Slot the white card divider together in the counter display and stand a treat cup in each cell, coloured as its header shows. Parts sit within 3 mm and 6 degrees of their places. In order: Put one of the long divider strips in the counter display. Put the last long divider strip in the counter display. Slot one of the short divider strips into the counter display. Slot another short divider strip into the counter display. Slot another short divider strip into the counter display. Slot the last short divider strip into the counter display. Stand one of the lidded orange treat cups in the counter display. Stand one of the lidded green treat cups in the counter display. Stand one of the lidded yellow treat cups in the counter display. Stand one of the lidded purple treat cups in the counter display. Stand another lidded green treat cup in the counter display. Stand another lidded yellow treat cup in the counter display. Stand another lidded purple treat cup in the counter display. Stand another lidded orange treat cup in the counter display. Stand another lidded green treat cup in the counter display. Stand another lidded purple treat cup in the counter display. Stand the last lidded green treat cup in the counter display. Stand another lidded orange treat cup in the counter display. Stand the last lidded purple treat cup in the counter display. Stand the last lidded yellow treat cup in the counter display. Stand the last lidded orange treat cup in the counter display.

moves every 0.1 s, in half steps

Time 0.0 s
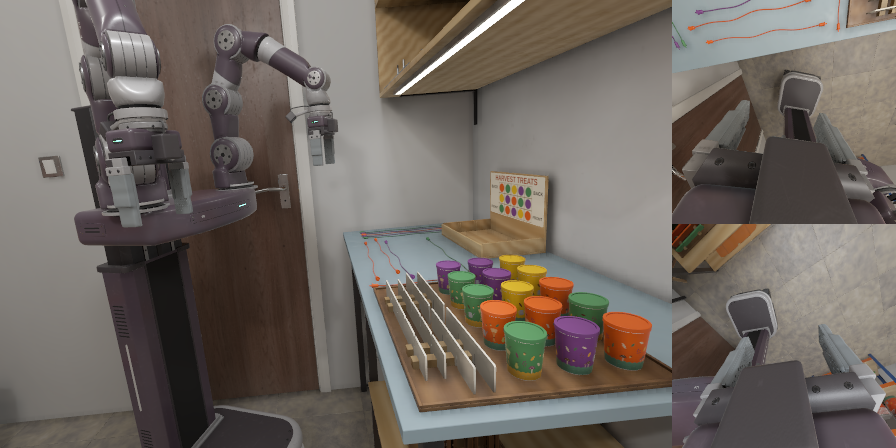C512 R428522384499600501469500405094e398418425 L490510508499600500468500405094e433419522

R498498500 L498498500
B500501498
B501504492
R500500502 L500500502 B501507483
B502511474
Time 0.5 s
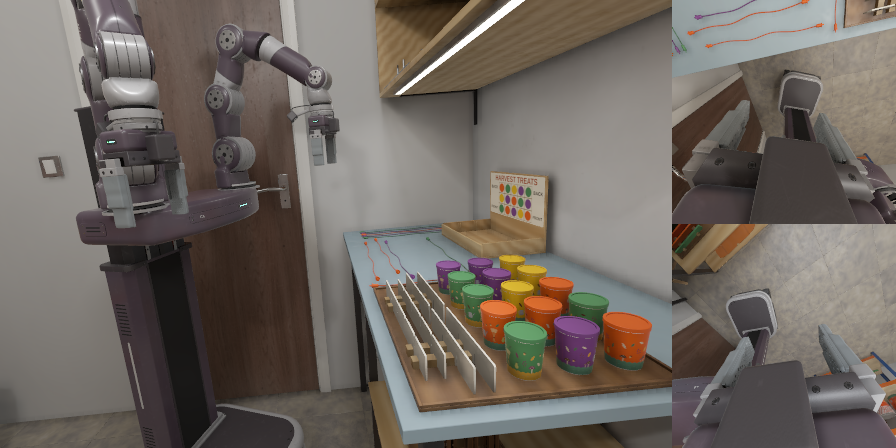C512 R426522384499600501465501406094e397418426 L492510506499600500465500406094e434419523

R501498504 B503514466
B504518459
B504520452
B505523444
B506526438
